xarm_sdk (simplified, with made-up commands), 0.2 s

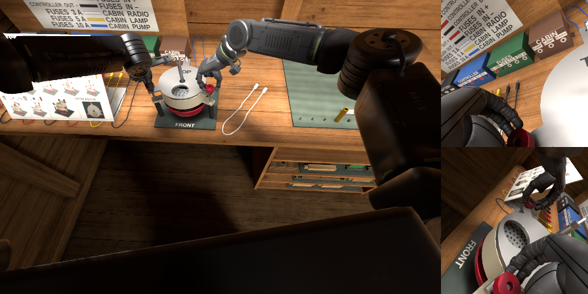R 613 -49 988, -1 -2 -100, 35 94 -2, 29, tips 12 18 105, 20 60 106, 5 60 106, -8 34 53, -19 34 47. L 652 152 988, 0 -1 -100, -93 -36 0, 30, tips 13 -18 104, 20 -61 105, 5 -60 105, -8 -33 52, -18 -33 47. Base. Camera 121 -10 1444, 49 -7 -87, -15 -99 0
right.set_servo_cartesian([613.1, -49.1, 988.1, -178.7, 0.1, 159.5])
right.set_gripper_position(310)
right.move_thumb(12.0, 18.0, 104.6)
right.move_index(20.5, 60.1, 105.7)
right.move_middle(4.8, 59.8, 105.5)
right.move_ring(-8.3, 33.6, 52.8)
right.move_little(-18.5, 33.7, 47.5)
left.set_servo_cartesian([652.5, 152.3, 987.6, 179.7, -0.2, -68.8])
left.set_gripper_position(315)
left.move_thumb(12.8, -18.0, 104.4)
left.move_index(19.7, -61.4, 105.0)
left.move_middle(5.1, -59.5, 104.6)
left.move_ring(-7.8, -33.3, 52.1)
left.move_little(-18.2, -33.1, 47.2)
base.move(0.0, 0.0, 0.0)

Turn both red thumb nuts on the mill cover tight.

right.set_servo_cartesian([612.7, -47.9, 988.1, -180.3, 0.1, 183.5])
right.set_gripper_position(214)
right.move_thumb(13.0, 22.9, 104.6)
right.move_index(20.0, 57.1, 105.7)
right.move_middle(5.8, 54.8, 105.5)
right.move_ring(-8.3, 33.6, 55.5)
right.move_little(-17.4, 32.7, 50.0)
left.set_servo_cartesian([652.5, 151.3, 988.5, 180.0, 0.2, -43.5])
left.set_gripper_position(275)
left.move_thumb(13.2, -18.8, 104.3)
left.move_index(19.7, -57.8, 105.0)
left.move_middle(5.1, -56.0, 104.6)
left.move_ring(-8.3, -34.0, 55.2)
left.move_little(-18.1, -33.1, 50.1)
base.move(-0.1, -0.1, 0.0)
